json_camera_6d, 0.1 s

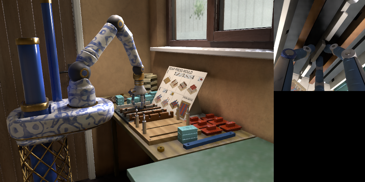R 21 107 1548, 5 97 22, -36 -19 91, 22, tips 0 -19 147, 16 9 147, -16 10 146. Base. Camera 468, -4 -98 -21
{"arm": {"position": [0.021, 0.107, 1.548], "rotation": [-0.932, 0.119, -0.342, -0.360, -0.188, 0.914], "gripper": 0.022, "thumb": [0.000, -0.019, 0.147], "index": [0.016, 0.009, 0.147], "middle": [-0.016, 0.010, 0.146]}, "base": [0.000, 0.000, 0.000]}

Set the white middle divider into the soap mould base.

{"arm": {"position": [0.020, 0.107, 1.548], "rotation": [-0.932, 0.120, -0.342, -0.360, -0.187, 0.914], "gripper": 0.018, "thumb": [0.000, -0.015, 0.147], "index": [0.013, 0.008, 0.147], "middle": [-0.014, 0.009, 0.146]}, "base": [0.000, 0.000, 0.000]}
